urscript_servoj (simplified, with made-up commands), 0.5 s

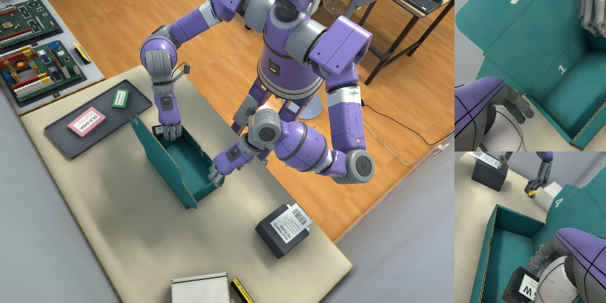R joints 64 35 -35 116 63 -85 -5, 463 -77 129, 0 -1 -100, 53 85 -1, 37, tips 15 19 124, 21 71 126, 4 71 126, -13 72 122. L joints 75 50 -45 125 56 -92 35, 462 162 158, -8 10 -99, -92 37 11, 61, tips 15 -9 124, 21 -85 126, 4 -85 125, -13 -85 122. Torso joints 454. Base. Camera 798 361 960, -42 -27 -87, -68 73 10
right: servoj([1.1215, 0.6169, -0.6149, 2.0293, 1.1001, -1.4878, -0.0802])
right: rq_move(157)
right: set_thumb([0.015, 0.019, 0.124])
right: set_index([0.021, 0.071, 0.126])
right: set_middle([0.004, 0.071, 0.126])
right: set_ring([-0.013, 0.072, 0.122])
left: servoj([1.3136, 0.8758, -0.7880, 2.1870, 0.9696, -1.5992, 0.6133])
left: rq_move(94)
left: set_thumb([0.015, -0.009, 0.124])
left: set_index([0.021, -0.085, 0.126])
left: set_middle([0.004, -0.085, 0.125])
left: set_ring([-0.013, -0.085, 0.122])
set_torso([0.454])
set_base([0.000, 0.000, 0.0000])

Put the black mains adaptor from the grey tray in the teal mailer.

right: servoj([1.1673, 0.5011, -0.6983, 1.9184, 1.0563, -1.4583, -0.1396])
right: rq_move(197)
right: set_thumb([0.015, 0.038, 0.120])
right: set_index([0.021, 0.060, 0.123])
right: set_middle([0.004, 0.065, 0.124])
right: set_ring([-0.013, 0.070, 0.121])
left: servoj([1.3118, 0.8779, -0.7866, 2.1864, 0.9710, -1.5961, 0.6118])
left: rq_move(93)
left: set_middle([0.004, -0.084, 0.125])
set_base([0.000, 0.000, -0.0001])
